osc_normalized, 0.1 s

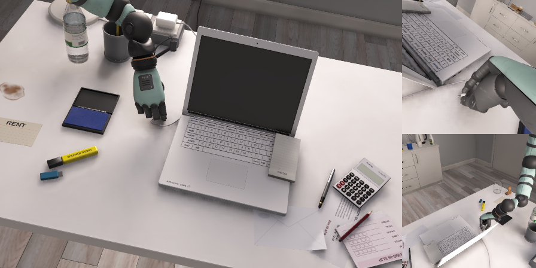R 254 -156 748, 19 2 -98, -5 -100 -3, 0, tips 16 36 125, 21 54 126, 5 44 69, -12 41 61, -27 39 55. Base. Camera 76 -983 1628, 23 63 -74, 97 -22 11

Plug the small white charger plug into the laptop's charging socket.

[0.000, 0.000, 0.000, 0.000, 0.000, 0.000, 1.00, 0.000, 0.000, 0.000, 0.000, 0.000, 0.000, 0.000, 0.000, 0.000, 0.000, 0.000, 0.000, 0.000, 0.000, 0.000, 0.000, 0.000, 0.000]
